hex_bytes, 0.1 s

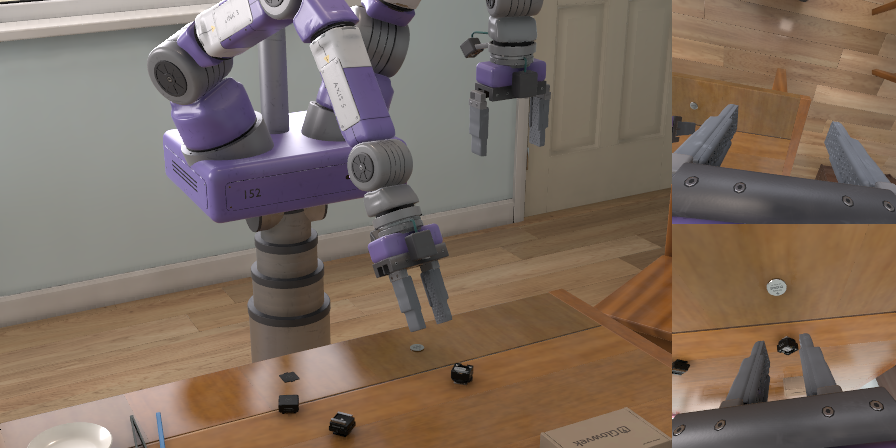R 113 628 1272, 28 85 -45, 85 0 53, 34. L 252 448 1503, 0 100 0, 91 0 42, 94. Camera 691, -1 36 93, 100 2 0

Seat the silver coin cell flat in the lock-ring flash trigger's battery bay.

84080E7E178E82C72FA30800800800800800800000
